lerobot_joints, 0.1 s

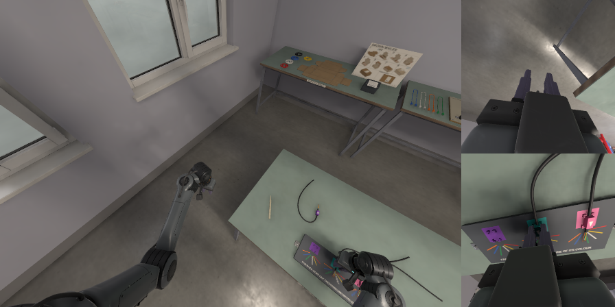R joints 3 -2 39 92 -47 -95 28, 383 -425 33, 0 -1 -100, -34 -94 1, 12. L joints 13 -2 10 84 -35 -98 26, 499 252 68, 0 0 -100, 1 -100 0, 30. Torso joints 543. Base. Camera 229 24 867, 55 19 -81, 33 -94 0
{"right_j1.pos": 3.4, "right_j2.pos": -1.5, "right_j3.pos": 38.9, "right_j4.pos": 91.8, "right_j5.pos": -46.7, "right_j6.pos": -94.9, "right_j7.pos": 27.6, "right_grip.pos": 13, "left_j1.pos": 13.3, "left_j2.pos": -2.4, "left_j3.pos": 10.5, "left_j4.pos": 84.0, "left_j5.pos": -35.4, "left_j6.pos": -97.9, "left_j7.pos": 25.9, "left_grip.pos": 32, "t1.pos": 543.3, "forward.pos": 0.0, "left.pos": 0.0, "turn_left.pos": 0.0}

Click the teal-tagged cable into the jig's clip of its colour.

{"right_j1.pos": 1.7, "right_j2.pos": -0.5, "right_j3.pos": 37.1, "right_j4.pos": 90.6, "right_j5.pos": -46.1, "right_j6.pos": -92.3, "right_j7.pos": 28.9, "right_grip.pos": 0, "left_j1.pos": 13.2, "left_j2.pos": -2.4, "left_j3.pos": 10.7, "left_j4.pos": 84.3, "left_j5.pos": -35.5, "left_j6.pos": -98.1, "left_j7.pos": 25.8, "left_grip.pos": 32, "t1.pos": 542.6, "forward.pos": 0.1, "left.pos": 0.0, "turn_left.pos": 0.0}
